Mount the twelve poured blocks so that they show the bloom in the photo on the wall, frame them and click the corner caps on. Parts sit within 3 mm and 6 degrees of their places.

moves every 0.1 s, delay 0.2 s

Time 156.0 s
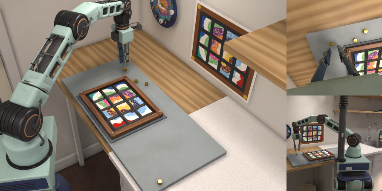C541 R479729578500600498558499418028e441640502

R501507501
hold
hold
hold
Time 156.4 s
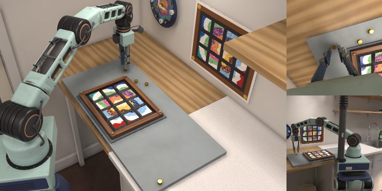C541 R480734580500600499554500416028e442645504

R500507500
R500513500
R500514500
R500510500
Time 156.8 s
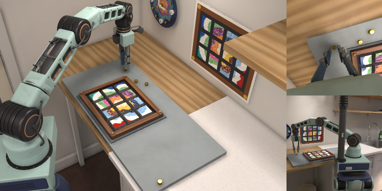C541 R480735580500600500554500416028e442645504

R500506500
R500503500
hold
R500501500500500500472
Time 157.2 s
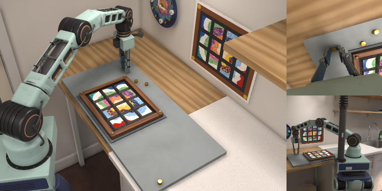C541 R480740580500600500554500416028e442647504

hold
R500500500
hold
hold
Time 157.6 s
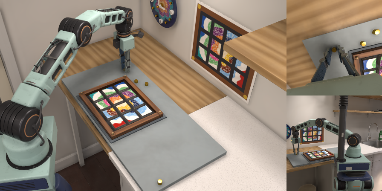C541 R480740580500600500554500416020e442647504

hold
R500499500
R500495500
R500489499
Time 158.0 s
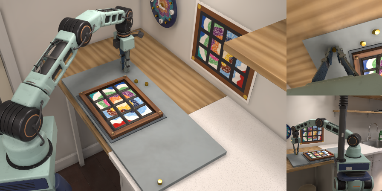C541 R480740580500600500554500416016e442647504

R500479498
R500472495
R501472484
R502479473
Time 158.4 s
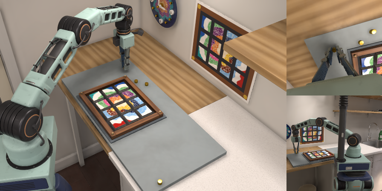C541 R480735580500600500554500416016e442644503

R502487464
R502495460
R502502467
R501507479
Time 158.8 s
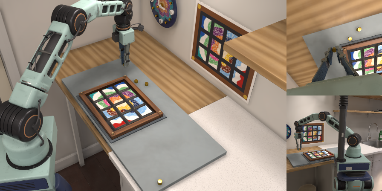C541 R480726569500600500554500416016e440630495

R500510491
R500511498
R500508500
R500505500
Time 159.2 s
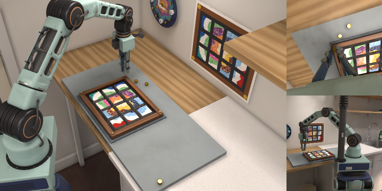C541 R480728559500600500554500416016e440622490

hold
hold
hold
R500501500
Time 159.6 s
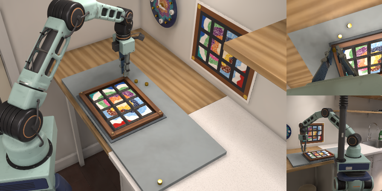C541 R480730559500600500554500416016e440623490

R500503500
R500505500501500499500
R500506500
R500505500
R500505500
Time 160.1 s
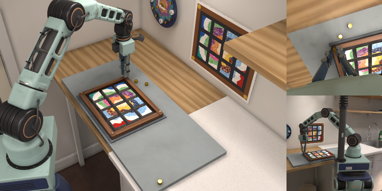C541 R480732559501600500554500416016e440624490

R500505500
R500505500
R500507500
R500509500
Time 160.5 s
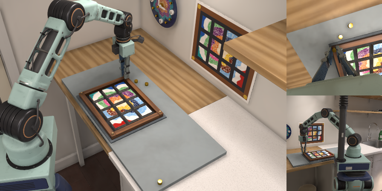C541 R480734559501600501554500416016e440624491

R500511500
R500514500
R500514500
hold
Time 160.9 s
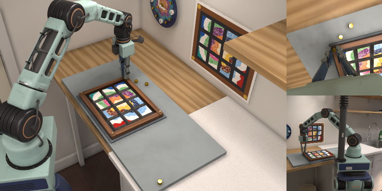C541 R480734559501600501554500416016e440624491

hold
R500509500
R500505500
R500501500
R500498500
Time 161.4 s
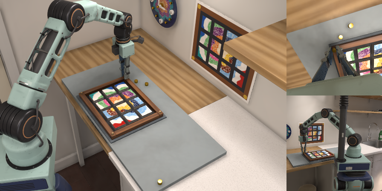C541 R480734559501600501554500416016e440625491

R500497500
hold
hold
hold
hold
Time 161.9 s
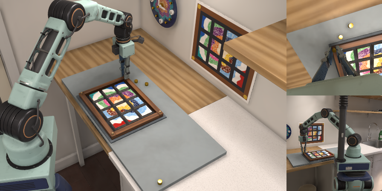C541 R480734559501600501554500416016e440624491

R500500500
hold
hold
hold
R500500500
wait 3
R500500500500500500510
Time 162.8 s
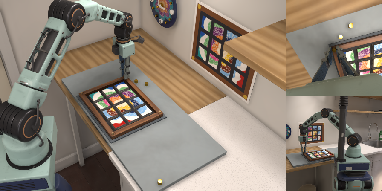C541 R481734559501600501554500416016e440624491

R500500500500500500507
hold
hold
R500499500
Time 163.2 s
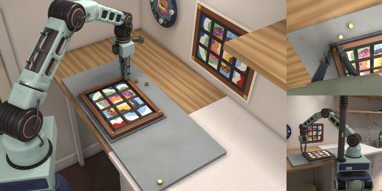C541 R481734559501600501554500416023e440624491

R500494500
R501488500
R505484498
R512483496
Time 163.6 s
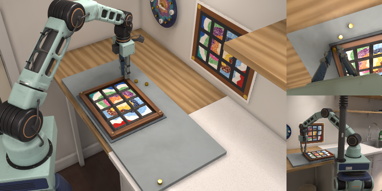C541 R481732559501600501554500416023e440624491

R524489492
R536497489499500500505
R544501487
R544503487500500501500
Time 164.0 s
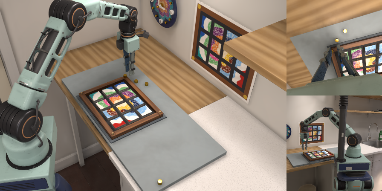C541 R488727557501600501554500416023e442623488

R533508489
R520514494
R509516498
R502513500
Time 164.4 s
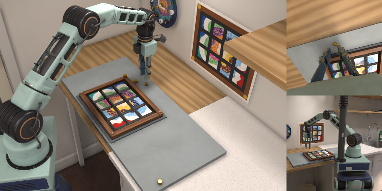C541 R505729551499600500554500416028e452629487

R500506500
hold
R500500500
hold
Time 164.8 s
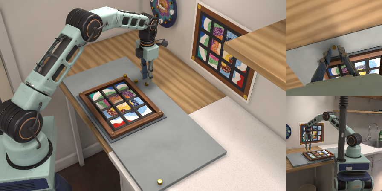C541 R506734551500600500554500416028e454631488

R500502500
R499508500
R499513500
R500513501
R500510501
